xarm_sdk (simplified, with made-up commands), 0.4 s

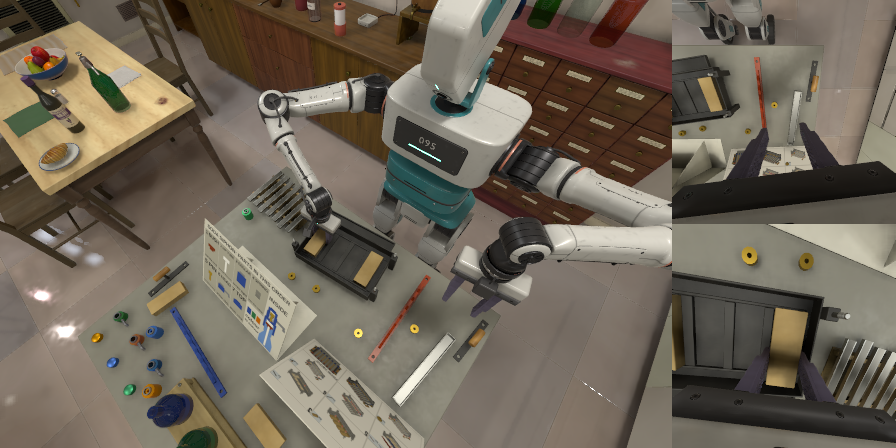R 395 -190 72, -2 -9 -100, 14 -99 9, 49. L 393 285 312, 16 2 -99, -14 99 0, 58. Base. Camera 697 203 986, -35 -37 -86, -66 75 -5
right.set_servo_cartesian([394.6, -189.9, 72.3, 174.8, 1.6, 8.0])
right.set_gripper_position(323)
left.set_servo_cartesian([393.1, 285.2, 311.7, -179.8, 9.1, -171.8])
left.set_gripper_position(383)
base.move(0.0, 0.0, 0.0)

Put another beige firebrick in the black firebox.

right.set_servo_cartesian([394.2, -188.7, 64.3, 174.3, 1.7, 8.0])
right.set_gripper_position(257)
left.set_servo_cartesian([392.9, 285.3, 311.8, -179.7, 9.1, -171.8])
